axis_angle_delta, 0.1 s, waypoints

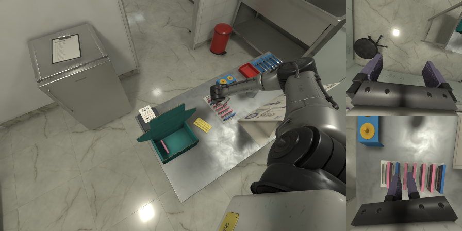R 282 -658 91, -9 -53 -84, -98 19 -2, 16. L 321 452 507, 23 -14 -96, -31 -95 6, 94. Base. Head -54 62. Camera 198 -52 873, 28 -38 -88, -81 -59 0

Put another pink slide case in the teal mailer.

right position: 4.7 -3.0 -0.1; rotation: 0.00 0.07 -1.00 13.0
left position: 0.0 0.0 0.0
base: 0.0 0.0 0.0
head: 0.9 -0.1
